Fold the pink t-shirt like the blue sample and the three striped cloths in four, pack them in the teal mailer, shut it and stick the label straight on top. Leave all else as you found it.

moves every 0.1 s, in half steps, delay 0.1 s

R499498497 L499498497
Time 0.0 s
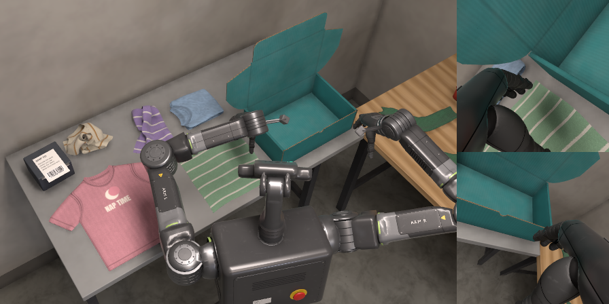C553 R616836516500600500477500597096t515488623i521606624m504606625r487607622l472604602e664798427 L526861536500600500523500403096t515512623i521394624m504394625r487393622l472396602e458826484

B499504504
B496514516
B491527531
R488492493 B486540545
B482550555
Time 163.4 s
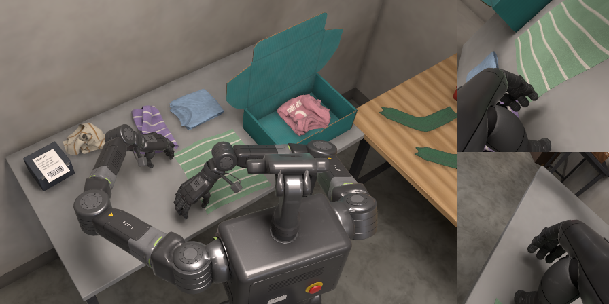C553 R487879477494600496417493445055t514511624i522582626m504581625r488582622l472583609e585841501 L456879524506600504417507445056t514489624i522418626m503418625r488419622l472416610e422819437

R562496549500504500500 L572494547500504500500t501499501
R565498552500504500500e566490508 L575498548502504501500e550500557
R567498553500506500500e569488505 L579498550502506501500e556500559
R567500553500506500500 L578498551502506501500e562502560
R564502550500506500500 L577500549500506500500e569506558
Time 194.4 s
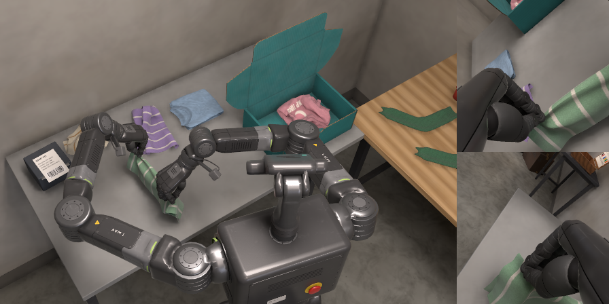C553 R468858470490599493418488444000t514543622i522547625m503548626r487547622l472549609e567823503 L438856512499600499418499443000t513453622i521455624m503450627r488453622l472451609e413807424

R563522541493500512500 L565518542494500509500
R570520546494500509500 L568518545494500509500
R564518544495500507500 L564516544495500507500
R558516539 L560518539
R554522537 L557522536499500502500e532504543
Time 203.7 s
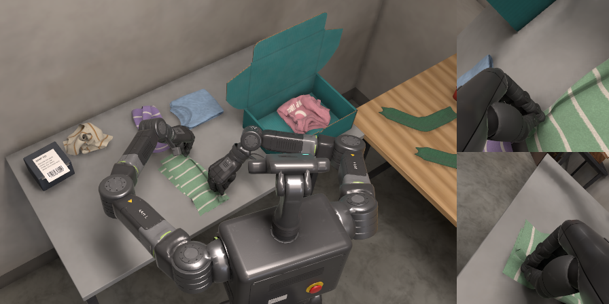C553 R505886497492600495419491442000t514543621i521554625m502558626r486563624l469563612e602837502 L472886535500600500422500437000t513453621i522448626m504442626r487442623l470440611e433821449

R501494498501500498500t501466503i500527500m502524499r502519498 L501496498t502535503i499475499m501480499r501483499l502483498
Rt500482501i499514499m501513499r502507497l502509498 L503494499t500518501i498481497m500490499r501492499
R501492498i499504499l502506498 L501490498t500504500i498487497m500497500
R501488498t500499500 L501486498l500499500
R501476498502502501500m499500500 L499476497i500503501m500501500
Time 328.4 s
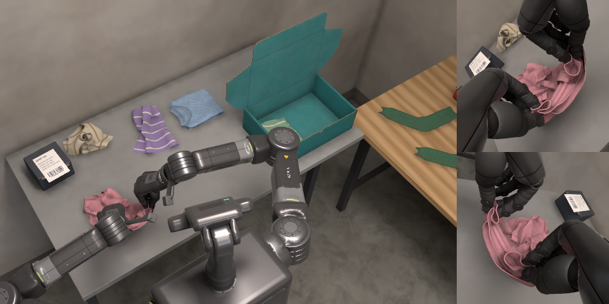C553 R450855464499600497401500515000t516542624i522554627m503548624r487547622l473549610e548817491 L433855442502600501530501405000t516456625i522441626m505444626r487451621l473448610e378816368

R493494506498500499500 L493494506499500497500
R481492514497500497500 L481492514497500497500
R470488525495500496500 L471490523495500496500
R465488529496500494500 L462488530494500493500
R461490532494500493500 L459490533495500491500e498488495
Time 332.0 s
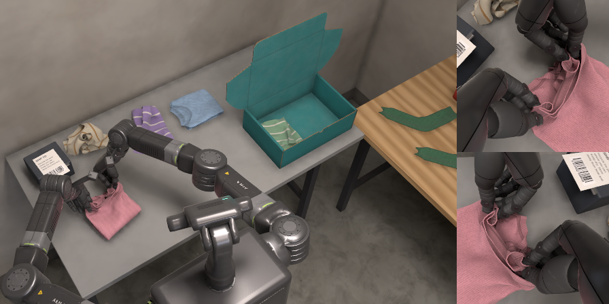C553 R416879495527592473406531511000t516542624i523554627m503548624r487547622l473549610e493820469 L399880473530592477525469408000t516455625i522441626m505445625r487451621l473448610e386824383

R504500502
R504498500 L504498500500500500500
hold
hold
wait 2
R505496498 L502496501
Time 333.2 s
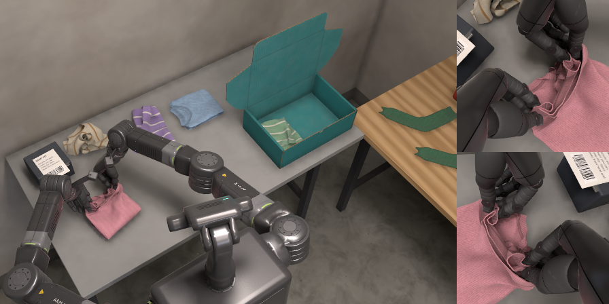C553 R416880495527592473406531511000t516542624i523554627m503548624r487547622l473549610e494820469 L399880474531592477525469408000t516455625i522441626m505445625r487451621l473448610e386824383

Rt506541474i496472485m502491494r500501500l499501500 Lt506459474i497526488m500512493r500498501l499499500
Rt503523488i497486493m501501498r500508501l498508501 Lt503478488i498514494m500503497r500492501l499494500
Rt500496498i499506499m500513500r500518502l498517501 L503498499t500506498i499499498m500493499r500489500l499486500
Rt500484500i500514499m500517501r500517500l500516500 Lt500518500i499493499m500489500r500485500l500485500
Rt500481501i500511498m501517501r501511499l501511499 Lt500520500i499492500m500489501r501491500l500491500
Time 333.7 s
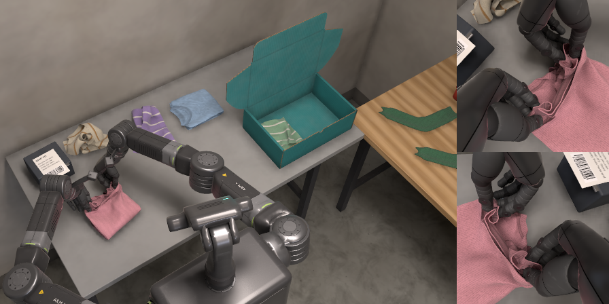C553 R416880495527592473406531511014t515534623i521564626m503562625r487564623l471566610e494820470 L399880474531592477525469408013t515465624i521437625m504436625r487437622l472434610e386824383

Ri500508499m501509501l501505499 Lt500516501i499493501m500494501r500493500l501495500
Rt500495501i500501500m501502501r500502499 Lt500505500i500498500
Rt500500501
Rt500503500i500501500m500501500r500499500
Rt500508498i500498499m500499499r500495500l500496500
R503498499t501510498i500497499m500497499l500495500 Lt500497500m500501500r500504500l500504500
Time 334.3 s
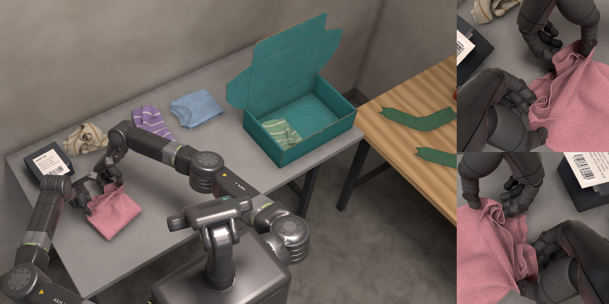C553 R416880495527592473406531511026t515527624i521568625m504568625r488566621l472569609e494820470 L399880474531592477525469408026t515474624i521433625m504433625r487432622l473431610e386824383

L502498501t500492499i500503500m500502500r500505500l500505500
R500496500i500498500 L499496502t501488497i500505499m500503499
R500492500501500503500t499500500 L498494504501500503500i500505499m500503499r500503500l500503500
R497488503504500506500t499498500i500500501r500499500 L496490505504500506500t500497499r500503500
R498486506509500510500t499497501l500499500 L496486505509500510500t499503501i500499500m500501500
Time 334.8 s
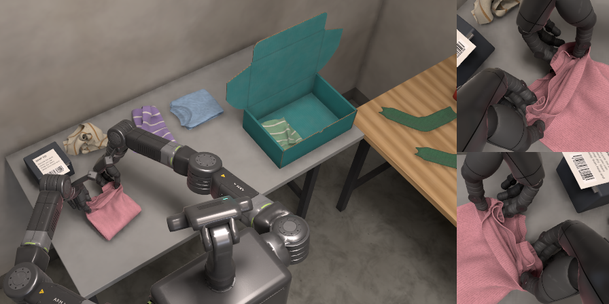C553 R415879495526593473405530511014t516535623i521564625m504565625r487562621l472564609e494819469 L398879474530593478526470408010t516462621i521438624m504436624r487438622l472437610e387824384

R498482506512500513500i500501500 L496482505512500513500t499505502i500498501l500501500
R498482506512500513500t500498501 L496480505512500513500
R498484504510500513500r500499500l500499500 L496482505511500511500t500503501r500501500l500501500
R497488501 L497488503508500507500l500501500
R500492500502500505500 L500492500t500506501i500497500m500497501r500493500l500493500
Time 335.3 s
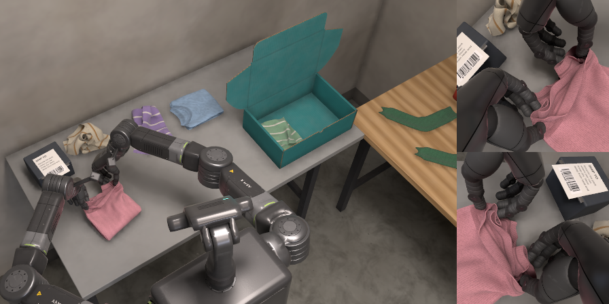C553 R414876498517597482403520514018t515532624i521565625m504565625r488561621l472563609e501821475 L396876476521597487528481406017t515468623i521436625m504437625r487440622l472438610e385823381

R501494498501500503500t500499500 L502496501501500503500
hold
Lm500499500
hold
hold
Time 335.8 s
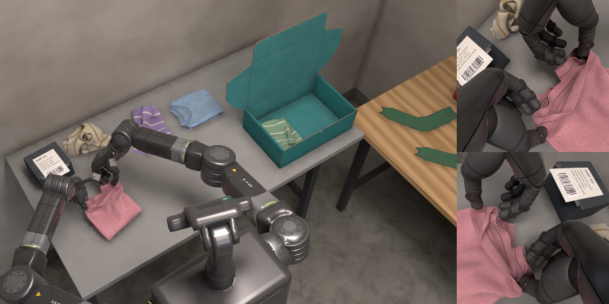C553 R414876497516597482403519514019t515531624i521565625m504565625r488560621l472562609e502821476 L396876476520597487528482406025t515473624i521433625m504434625r487433622l472431610e385823381

hold
R503490499504500502500i500501500 L503490499501500503500
R503482499509500506500t500495501i500504501m500504501r500505501l500505501 L503482497501500507500
R505466498516500509500t500487501i500511501m500511501r500512501l499513501 L502468494505502515500
R506454496519502512500t500483500i500514500m500515500r500518500l500515500e542480530 L501456492506504522500
R507446494520504515500t500486500i500511500m500512500r500512500l500513499e542474530 L498446488508504523500e486468486
R508446490517508516500r500510499l501510499 L494442483510504519500
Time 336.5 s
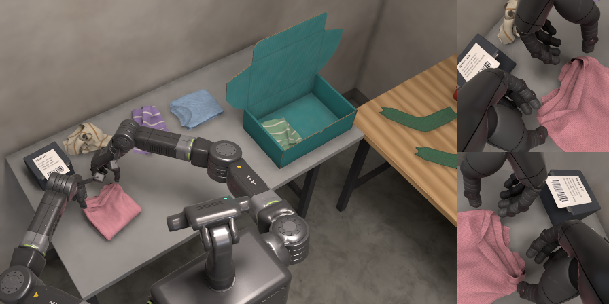C553 R414869498510599493402511516045t515517625i521578626m504577625r487575622l472576610e510817481 L396869476509599490528488405025t515473624i521433625m504434625r487433622l472431610e383819379

R514452482512512513500r500505500 L489444468512504513500
R520462472504516510500 L490452451514504508500
R528470457501520507500 L492458430513504505500
R534476449501522507500 L494462420510506502500
R536482443502524505500 L496468414506506500500
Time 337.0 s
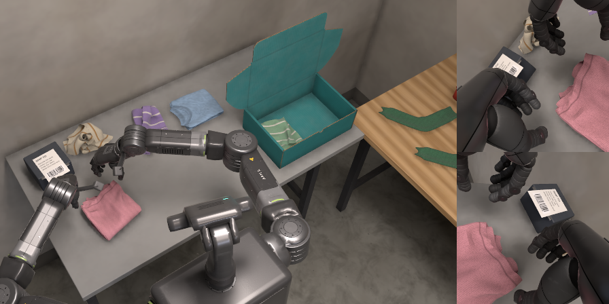C553 R418859490500600500405500531054t515512625i521581626m504581625r487582622l472584609e520814486 L393857463499600502525502403025t515473624i521433625m504434625r487433622l472431610e377815363

R536490443500526504500e522492509 L497472417504506500500
R532502442501526503500 L501474418504506502500
R530512443501528503500 L502476421502506501500
R527524440501528503500 L508480423500506500500
R526530442501528503500 L509482426500504500500e503482424
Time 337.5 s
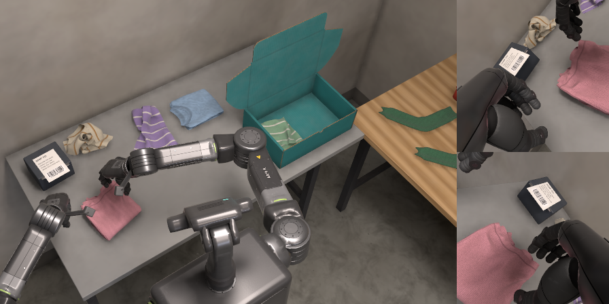C553 R425860478497600502413496549054t515512625i521581626m504581625r487582622l473584609e524815487 L392852445499600505521505402025t515473624i521433625m504434625r487433622l472431610e375812342

R522532446499526502500 L509486435500504500500
R519528454499522502500 L509490447500504500500
R513522469500516500500 L508494464
R510514480 L506496479
R506506491500504500500 L505496489
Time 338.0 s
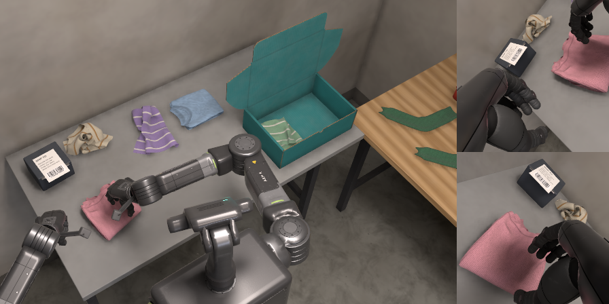C553 R428867467496600503424495564054t515512625i521581626m504581625r487582622l473584609e521820486 L393849432499600505518506402025t515473624i521433625m504434625r487433622l472431610e376810330

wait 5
R502498501
hold
hold
hold
R501502498
R501506498502500501500
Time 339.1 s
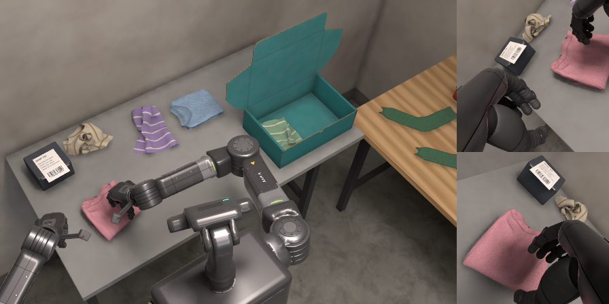C553 R428868466496600503424495565054t515512625i521581626m504581625r487582622l473584609e520820485 L393849431499600505518505402025t515473624i521433625m504434625r487433622l472431610e376810329

R501514498
R499522497503498503500
R500530496504498506500
R498534495504498506500e502518496
R500538496502498505500e500518496
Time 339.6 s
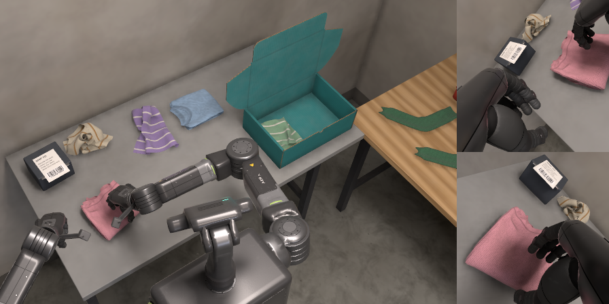C553 R428873466493600506424491564054t515512625i521581626m504581625r487582622l473584609e520824484 L393849431499600505518505402025t515473624i521433625m504434625r487433622l472431610e376810329

R499536497503498503500
R501536498
R501534498501500503500
R503532499
R503528499501500503500
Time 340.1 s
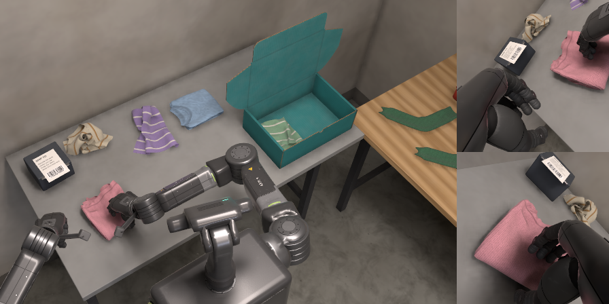C553 R427882465491599507423489563054t515512625i521581626m504581625r487582622l473584609e521829483 L393849431499600505518505402025t515473624i521433625m504434625r487433622l472431610e376810329

R503522499
R503516499
R503510499
R502508501
L502498501
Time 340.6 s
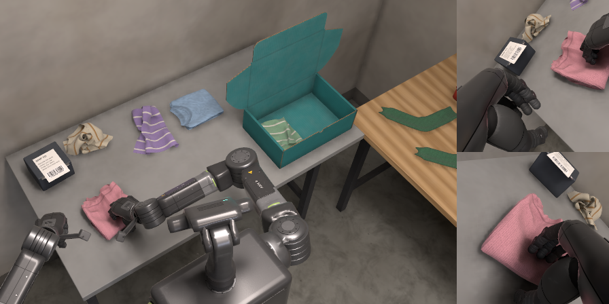C553 R427886465490599508423487563054t515512625i521581626m504581625r487582622l473584609e521832482 L393849431499600505518505402025t515473624i521433625m504434625r487433622l472431610e376810329

Rm500501500
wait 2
Rm500501501
Rt501505500i500495500m500496501r500495500l500496500
hold
Rt500505500i500495500m500495500r500495500l500496500
Rt500505500i500494500m500495500r500495500l500496500
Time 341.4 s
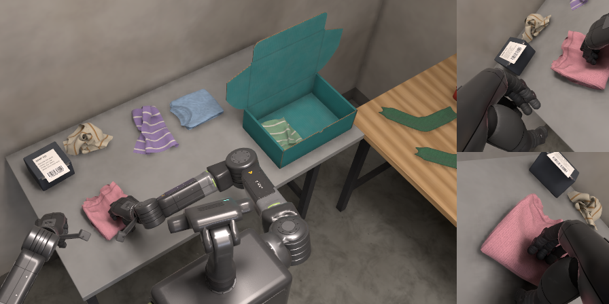C553 R427886465490599508423487563048t515515625i521577626m504579625r487578622l473580609e521832482 L393849431499600505518505402025t515473624i521433625m504434625r487433622l472431610e376810330

Ri500494500m500495500r500495500l500496500
Rt500504500i500493500m500495500r500494500l500496500
Rt500505500i500493500m500495500r500494500l500496500
R505504498i500493499m500495500r500494500l500496500
Rt500505499i500492499m500496500r500494500l500496500
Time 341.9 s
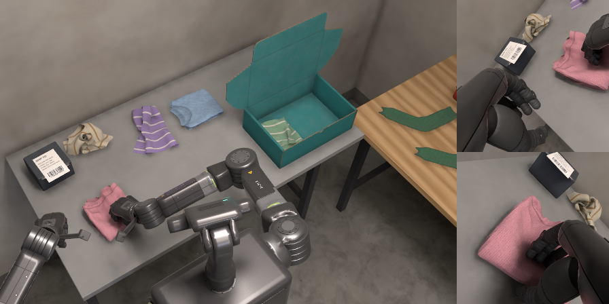C553 R426886465490599508423487563034t515521625i521569626m504572625r487571622l473574609e521832482 L393849431499600505518505402025t515473624i521433625m504434625r487433622l472431610e376810330

Rt500505500i500493500m500496501r500494499l500495500
Ri500495500m500496501r500494499l500495500
Rt500504500i500494500m500496501r500494500l500495500
Rt500505500i500493499m500496500r500495500l500495500
Rt500505500i500493499m500495500r500495500l500494500
